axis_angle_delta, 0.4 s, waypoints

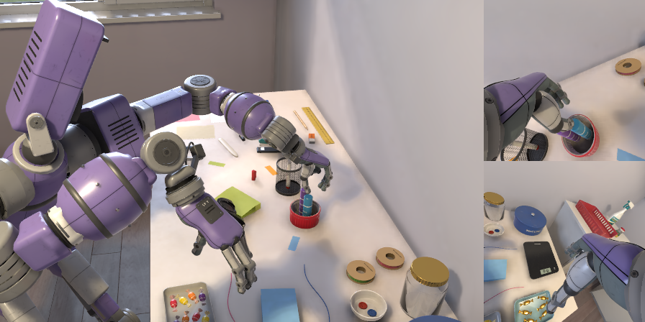R 604 14 313, 0 0 -100, 100 0 0, 96, tips 15 -12 123, 21 106 124, 4 106 125, -13 107 122. L 510 553 123, 6 2 -100, -50 -87 -4, 30, tips 15 -24 124, 24 -69 125, 7 -69 125, -10 -40 66. Camera 988 -462 913, -49 68 -54, 81 59 0

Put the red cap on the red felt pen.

right position: 0.0 0.0 0.0
left position: -0.3 0.0 1.0; rotation: 0.00 0.00 1.00 3.0; gripper: 4.5; thumb: 0.0 0.9 0.0; index: 0.0 -1.0 0.0; middle: 0.0 -1.0 0.0; ring: 0.0 0.0 0.0
